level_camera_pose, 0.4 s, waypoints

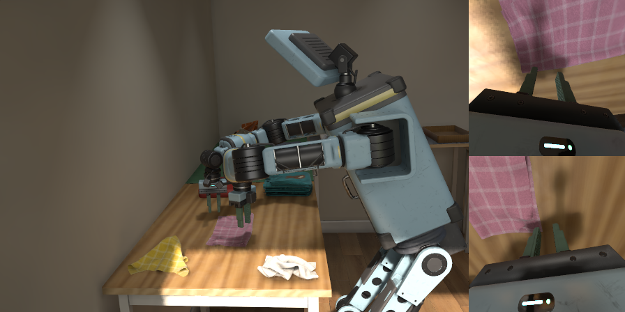R -117 612 1744, -1 100 -2, -100 -1 -2, 25. L 1 585 1514, 0 100 0, 54 0 84, 37. Base. Camera 1430, -1 22 98, 100 6 0
R471653686499600498400499498025 L500646629500600500554500584037 B500500500

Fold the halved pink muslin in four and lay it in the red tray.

R471650685499600499400499492025 L501646630500600500548500587037
